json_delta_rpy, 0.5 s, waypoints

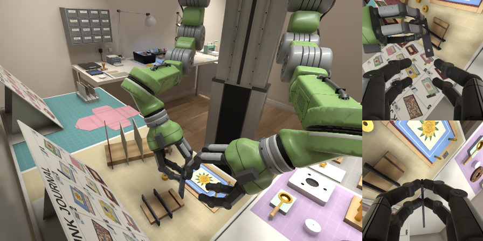R 547 36 130, -1 50 -87, -44 78 45, 0, tips 18 -8 146, 18 7 146, -18 7 146, -18 -7 146. L 617 119 207, 7 -71 -70, 7 70 -71, 36, tips 18 26 147, 18 -26 146, -18 -26 146, -18 26 147. Base. Camera 903 220 518, -76 -42 -49, -50 86 5

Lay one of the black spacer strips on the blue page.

{"right": {"position": {"x": 12.7, "y": 33.0, "z": 39.0}, "rotation": {"roll": 14.4, "pitch": 10.6, "yaw": -20.0}, "thumb": {"thumb_x": 0.0, "thumb_y": 11.1, "thumb_z": -5.5}, "index": {"index_x": 0.0, "index_y": -17.5, "index_z": -9.5}, "middle": {"middle_x": 0.0, "middle_y": -18.5, "middle_z": -9.8}, "ring": {"ring_x": 0.0, "ring_y": 18.7, "ring_z": -9.9}}, "left": {"position": {"x": -0.4, "y": 0.3, "z": 0.1}, "thumb": {"thumb_x": 0.0, "thumb_y": -0.3, "thumb_z": -0.5}, "index": {"index_x": 0.0, "index_y": 0.3, "index_z": 0.1}, "middle": {"middle_x": 0.0, "middle_y": 0.1, "middle_z": 0.1}, "ring": {"ring_x": 0.0, "ring_y": -0.4, "ring_z": -0.5}}, "base": {"forward": 0.1, "left": 0.1, "turn_left": 0.0}}
